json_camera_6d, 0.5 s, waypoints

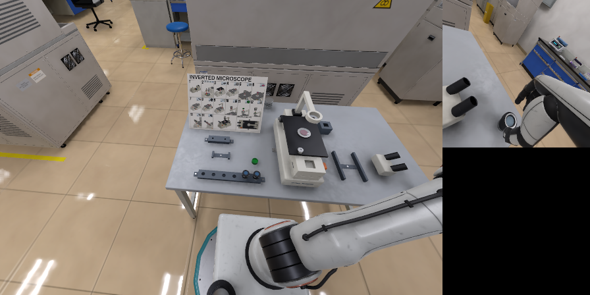R 894 144 650, -1 59 81, 91 -34 26, 45, tips 22 21 177, 22 112 178, 9 62 106, -14 57 93, -30 55 84. Base. Camera 1435, 0 -60 -80
{"arm": {"position": [0.894, 0.144, 0.650], "rotation": [-0.425, -0.731, 0.535, 0.905, -0.339, 0.256], "gripper": 0.045, "thumb": [0.022, 0.021, 0.177], "index": [0.022, 0.112, 0.178], "middle": [0.009, 0.062, 0.106], "ring": [-0.014, 0.057, 0.093], "little": [-0.030, 0.055, 0.084]}, "base": [0.000, 0.000, 0.000]}

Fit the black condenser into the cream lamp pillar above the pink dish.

{"arm": {"position": [0.898, 0.152, 0.659], "rotation": [-0.423, -0.729, 0.537, 0.906, -0.345, 0.245], "gripper": 0.045, "thumb": [0.022, 0.021, 0.177], "index": [0.022, 0.112, 0.178], "middle": [0.009, 0.061, 0.106], "ring": [-0.014, 0.057, 0.094], "little": [-0.030, 0.055, 0.085]}, "base": [0.000, 0.000, 0.000]}
